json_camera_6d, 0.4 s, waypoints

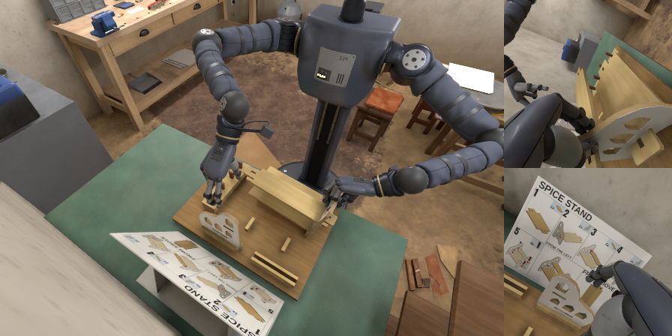R -67 57 692, 10 67 74, -54 66 -53, 89, tips 14 -5 125, 23 99 126, 6 99 125, -10 41 66, -22 39 59. L 242 111 772, -46 75 48, 80 59 -15, 2, tips 15 -39 124, 24 -56 126, 7 -56 125, -10 -42 57, -21 -38 54. Base. Camera 1653, -1 -63 -77
{"right": {"position": [-0.067, 0.057, 0.692], "rotation": [0.836, 0.345, -0.425, -0.539, 0.656, -0.528], "gripper": 0.089, "thumb": [0.014, -0.005, 0.125], "index": [0.023, 0.099, 0.126], "middle": [0.006, 0.099, 0.125], "ring": [-0.010, 0.041, 0.066], "little": [-0.022, 0.039, 0.059]}, "left": {"position": [0.242, 0.111, 0.772], "rotation": [0.391, -0.310, 0.867, 0.797, 0.585, -0.150], "gripper": 0.002, "thumb": [0.015, -0.039, 0.124], "index": [0.024, -0.056, 0.126], "middle": [0.007, -0.056, 0.125], "ring": [-0.010, -0.042, 0.057], "little": [-0.021, -0.038, 0.054]}, "base": [0.000, 0.000, 0.000]}

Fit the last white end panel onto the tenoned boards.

{"right": {"position": [-0.091, 0.101, 0.682], "rotation": [0.834, 0.344, -0.432, -0.544, 0.651, -0.530], "gripper": 0.089, "thumb": [0.015, -0.006, 0.124], "index": [0.023, 0.098, 0.126], "middle": [0.006, 0.099, 0.125], "ring": [-0.010, 0.040, 0.066], "little": [-0.021, 0.039, 0.059]}, "left": {"position": [0.243, 0.114, 0.775], "rotation": [0.394, -0.314, 0.864, 0.797, 0.584, -0.152], "gripper": 0.000, "thumb": [0.020, -0.077, 0.102], "index": [0.019, -0.035, 0.116], "middle": [0.005, -0.039, 0.115], "ring": [-0.011, -0.042, 0.057], "little": [-0.020, -0.038, 0.054]}, "base": [0.000, 0.000, 0.000]}
